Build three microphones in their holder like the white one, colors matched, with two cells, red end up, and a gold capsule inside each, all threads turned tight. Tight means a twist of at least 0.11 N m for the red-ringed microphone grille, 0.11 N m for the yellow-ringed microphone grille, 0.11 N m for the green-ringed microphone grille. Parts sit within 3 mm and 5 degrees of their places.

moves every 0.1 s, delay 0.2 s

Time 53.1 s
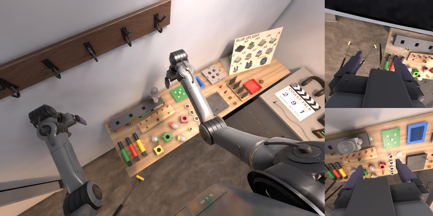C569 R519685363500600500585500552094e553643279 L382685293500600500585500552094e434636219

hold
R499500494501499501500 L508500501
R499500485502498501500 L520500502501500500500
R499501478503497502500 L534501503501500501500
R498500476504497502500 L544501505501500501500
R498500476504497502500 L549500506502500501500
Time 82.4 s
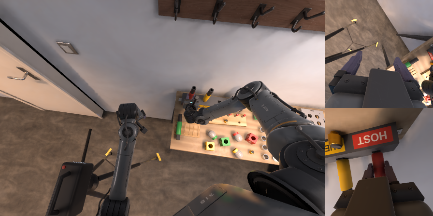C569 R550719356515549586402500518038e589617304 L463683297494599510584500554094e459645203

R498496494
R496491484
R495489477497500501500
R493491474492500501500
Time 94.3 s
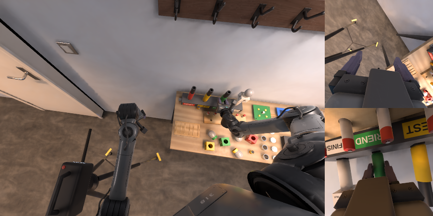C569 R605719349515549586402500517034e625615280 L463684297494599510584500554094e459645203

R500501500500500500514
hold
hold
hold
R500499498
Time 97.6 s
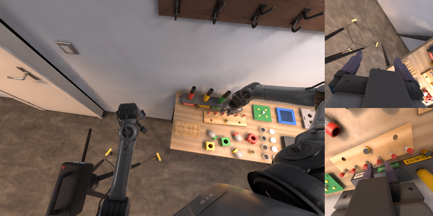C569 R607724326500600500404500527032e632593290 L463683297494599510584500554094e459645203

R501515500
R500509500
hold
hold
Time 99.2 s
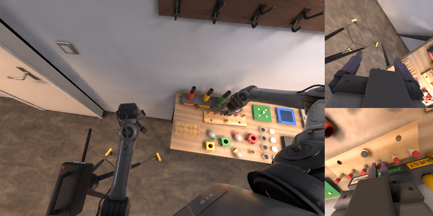C569 R608730326500600500404500527013e630598290 L463683297494599510584500554094e459645203

R500462502500503500500
R499458503500507500500
R497457507500512500500
R496458510499516500500
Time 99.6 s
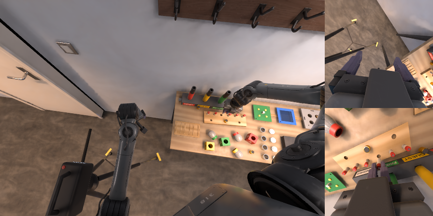C569 R607714326500600501405500532013e635585290 L463683297494599510584500554094e459645203

R495459511499518500500
R495460511500518500500
R495460511500518500500
R495461512500519500500
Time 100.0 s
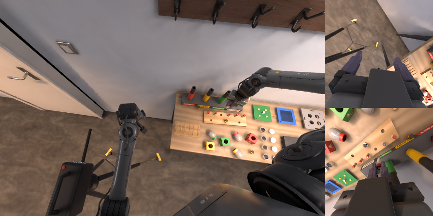C569 R605695331500600500417500556013e637572290 L463683297494599510584500554094e459645203

R496464514500519501500
R498470518500518501500
R501481525499517500500
R502492530499516500500
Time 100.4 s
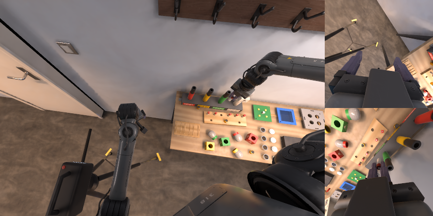C569 R604679337500600501436499577013e638564289 L463683297494599510584500554094e459645203

R502500523500512500500
R502504513500506500500
R501504507500503500500
R500502504
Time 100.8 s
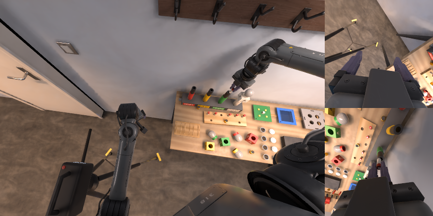C569 R605678347500600500451500587013e636572292 L463683297494599510584500554094e459645203

hold
hold
hold
hold
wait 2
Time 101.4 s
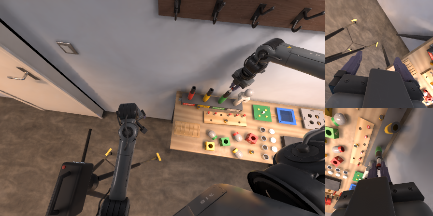C569 R605679348500600500452500588013e635573292 L463683297494599510584500554094e459645203

hold
R501504501500500499500
R501508501499500498500
R500509500
R500509500500500500500
R501513500
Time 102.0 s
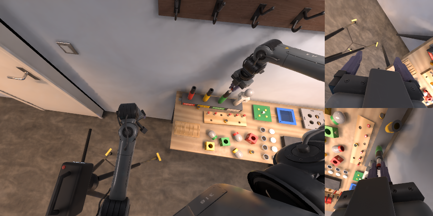C569 R605681348501600499452501588013e634576293 L462683297494599510584500554094e459645203

R500516500
R500516500
R500514500
R500509500
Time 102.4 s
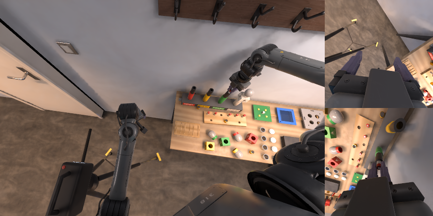C569 R605688348501600499452501588013e633580293 L462683297494599510584500554094e459645203

hold
hold
hold
R500500500500500500511
hold
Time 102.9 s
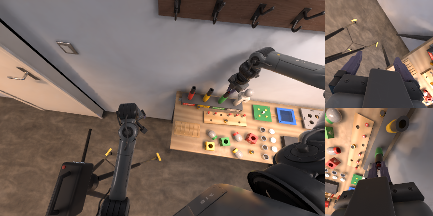C569 R605690348501600499452501588013e633581294 L463683297494599510584500554094e459645203

hold
hold
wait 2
R498497496500501500508
R497491489500502501500
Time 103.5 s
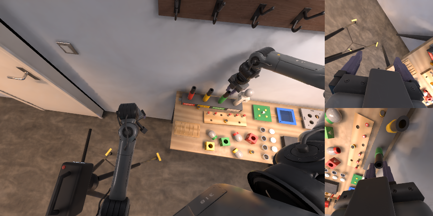C569 R605690348501600499452501588024e633581294 L463683297494599510584500554094e459645203

R495491478499505502500
R491497464499509503500
R487511459499511505500
R487527466498513506500
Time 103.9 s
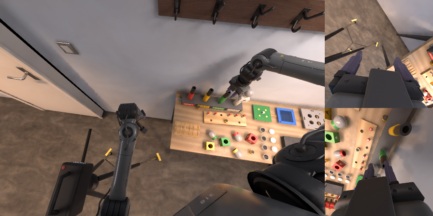C569 R602688339499600499460501591032e636573291 L463683297494599510584500554094e459645203

R488538478498513505500
R489545489499512505500
R491547495500511504500e491534503
R492545496500510504500e491534500
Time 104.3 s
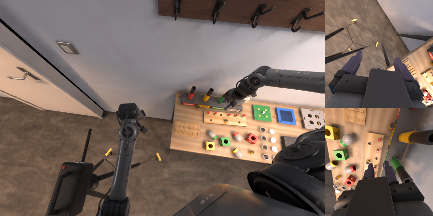C569 R597703328490599497478500598032e636579290 L462683297494599510584500554094e459645203

R493538499500508503500e491530499
R498529497500505502500e492522500
R498516501e495513499
R500506500
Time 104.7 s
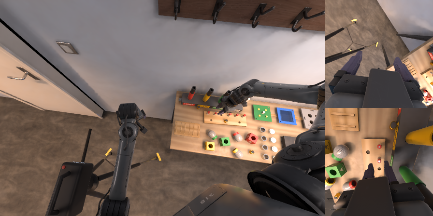C569 R594720327485599498490500599032e632592291 L462683297494599510584500554094e459645203

hold
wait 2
R500500500
R500504500
R501512500
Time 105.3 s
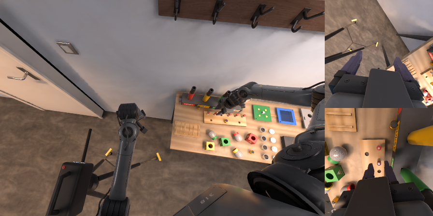C569 R594722327485599499490500600032e631594290 L463684297494599510584500554094e459645203

R500517500
R500517500
R500512500
hold
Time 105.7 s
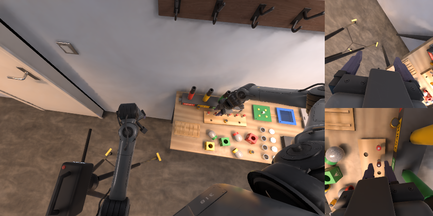C569 R595727327485599499490500600032e629599290 L463684297494599510584500554094e459645203

R500501500
R501500500500500500479
R500500500
hold
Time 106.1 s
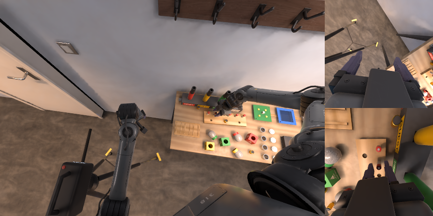C569 R595730326485599499490500600032e628600290 L463684297494599510584500554094e459645203

hold
hold
hold
R500500500500500500497
hold
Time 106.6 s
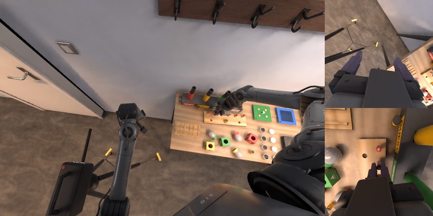C569 R595730327485599499490500600013e628600290 L463684297494599510584500554094e459645203

hold
R500488500
R501474501500502500500
R503463505500506500500
R504456508500510500500
R505452511500513500500
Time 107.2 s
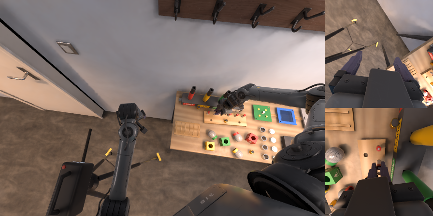C569 R595722327485599499493500600013e632592290 L463684297494599510584500554094e459645203

R506452512499515500500
R505452512499515500500
R505451513500515500500
R506451513500515500500
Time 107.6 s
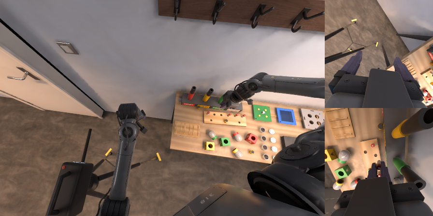C569 R597701332485599502513500599013e637573290 L463684297494599510584500554094e459645203

R507455515500515501500
R511469524500515501500
R514484531499514500500
R510496524499509500500
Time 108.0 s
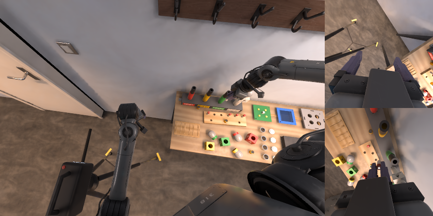C569 R600680339486599506536499593013e638559288 L463684297494599510584500554094e459645203

R506502514500505500500
R504504506
R502503503
R501501502
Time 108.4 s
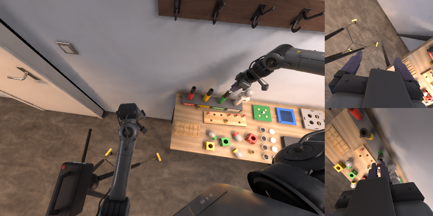C569 R604679348487599507548500588013e638564289 L463684297494599510584500554094e459645203

hold
hold
hold
hold
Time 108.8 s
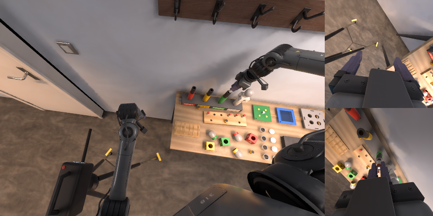C569 R604679348487599507548500588013e638564290 L463684297494599510584500554094e459645203

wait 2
R500505500500501499500
R500510500
R499514500500500499500
R500515501
R500518500
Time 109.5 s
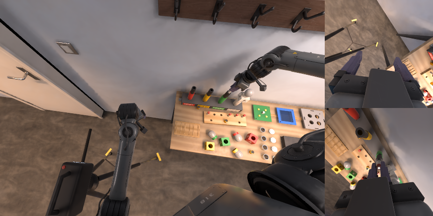C569 R604683348488599507548499588013e637568290 L463684297494599510584500554094e459645203

R501518500
R500511500
R500503500
R500500500
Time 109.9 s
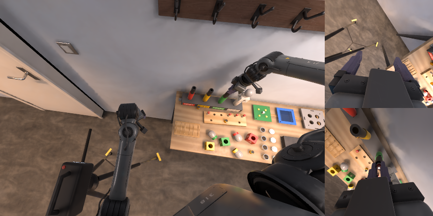C569 R604690349488599507548499588013e636573291 L462684297494599510584500554094e459645203

hold
R500500500500500500511
hold
hold
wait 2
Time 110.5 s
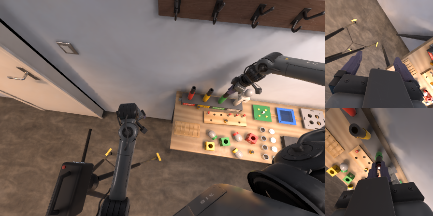C569 R604690349489599507548499588016e636573291 L463684297494599510584500554094e459645203

hold
R499499499500500500508
R494494494500501500500
R487490488500502500500
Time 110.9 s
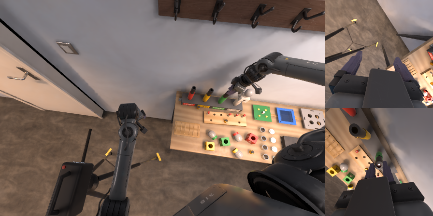C569 R604690348488599507548499588032e636573291 L463684297494599510584500554094e459645203

R476494478500503500500
R467503470500505501500
R467518470500506501500
R472531475500506501500
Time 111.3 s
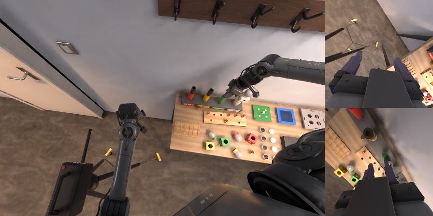C569 R594688339489599508553499585032e637569290 L463684297494599510584500554094e459645203

R480541482500506501500
R487547487500506500500
R490548491500505500500
R491545492500504501500
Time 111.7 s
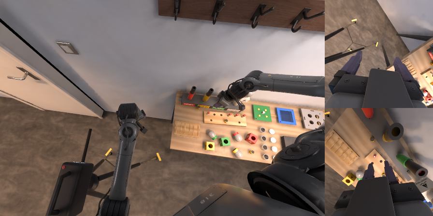C569 R585705330489599509561500580032e635584290 L463684297494599510584500554094e459645203

R494536494500503500500
R497525497500502500500
R498512500
hold
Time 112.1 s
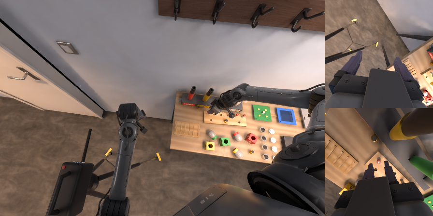C569 R582721328488599509564500577032e630597289 L462684297494599510584500554094e459645203

hold
hold
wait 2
R501507500
R501515500
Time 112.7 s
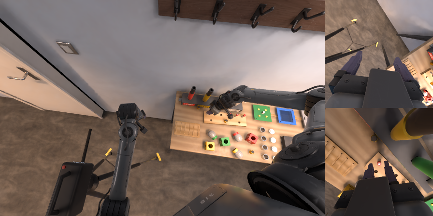C569 R582722328488599509564500576032e630598289 L463684297494599510584500554094e459645203

R500518499e493511501
R500516500
R500509500
hold
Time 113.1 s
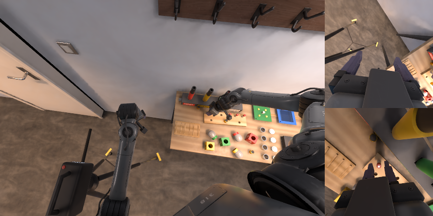C569 R582729328488599509564500577032e627603289 L463684297494599510584500554094e459645203

hold
R500500500500500500479
R500500500
hold
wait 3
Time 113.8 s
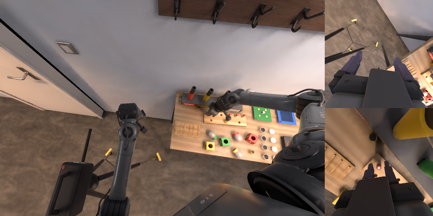C569 R582730328488599509564500577032e627603289 L463683297494599510584500554094e459645203

hold
R500500500500500500497
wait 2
R500487501
R500474502
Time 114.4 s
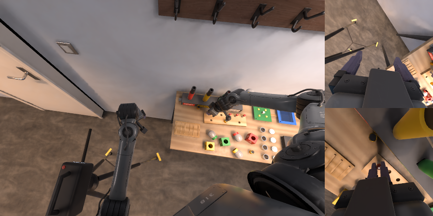C569 R582730328488599509564500577013e627603289 L463683297494599510584500554094e459645203

R500463506
R498456509
R497452512
R498451513
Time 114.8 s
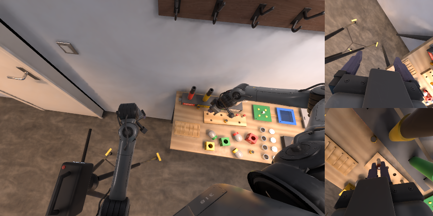C569 R582714330488599510564500576013e632592290 L463684297494599510584500554094e459645203

R498451513500500500500
R497452514
R497453515
R496455518
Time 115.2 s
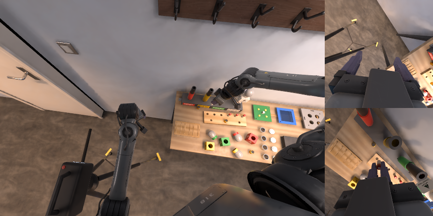C569 R581692336489599510565500576013e635578292 L463683297494599510584500554094e459645203

R494468528
R493484535
R493497527
R497503514
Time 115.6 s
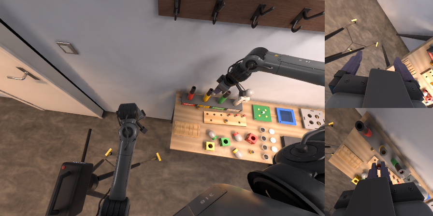C569 R578678348488599510564500576013e633578293 L463684297494599510584500554094e459645203

R499504507
R499502504
hold
hold
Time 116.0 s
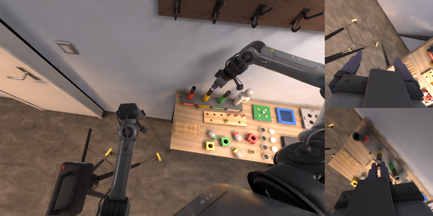C569 R577679352488599509564500577013e631582295 L462683297494599510584500554094e459645203

hold
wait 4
R501504500500500499500
R501508500499500498500
R500509500
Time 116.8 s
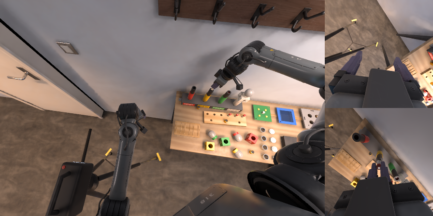C569 R577679352489599510564500576013e631583295 L463683297494599510584500554094e459645203

R500508501
R501511500
R500515500
R500516500
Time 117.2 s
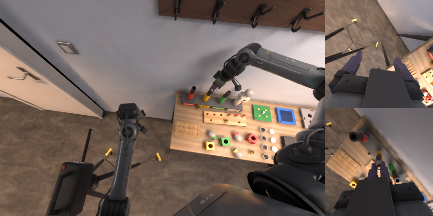C569 R578684352490599509564500577013e629586296 L463683297494599510584500554094e459645203

R500514500
R500509500
hold
hold
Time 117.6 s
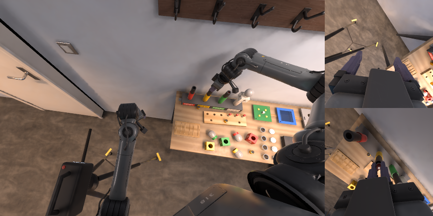C569 R577690352490599509564500577013e628589296 L462683297494599510584500554094e459645203

hold
hold
R500500500500500500511
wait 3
R501499498500500500508
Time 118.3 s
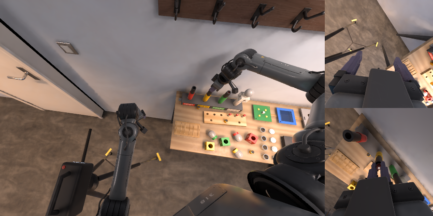C569 R577690352490599509564500576024e628589296 L463683297494599510584500554094e459645203

R504494492
R509490483
R517493471
R524500460
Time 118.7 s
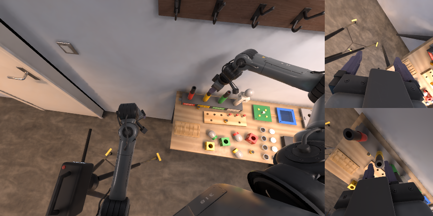C569 R579688350490599509564500576032e631585294 L462683297494599510584500554094e459645203

R529511459500500501500
R533520467
R536529478
R537535487
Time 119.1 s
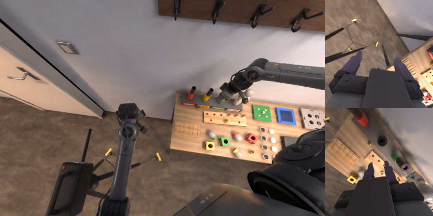C569 R590690334490599509565500576032e637569290 L463684297494599510584500554094e459645203

R536538490500500501500
R536538492
R535537492501500500500
R533535493
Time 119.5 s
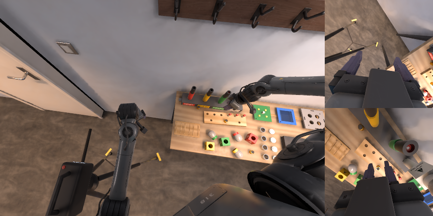C569 R607706328489599509565500576032e638574289 L463683297494599510584500554094e459645203

R524529494
R512521497
R505511499
hold
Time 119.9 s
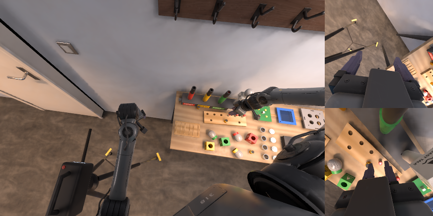C569 R619720325489599510564500577032e637584287 L463683297494599510584500554094e459645203

hold
R500500500
R500502500
R500508500
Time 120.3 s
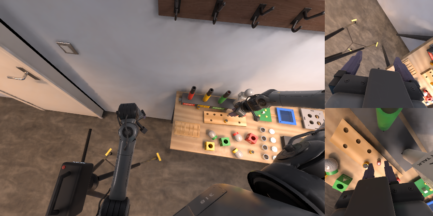C569 R620722325489599510564500576032e637585287 L463683297494599510584500554094e459645203

R501514500
R500517499
R500515499
R500509500
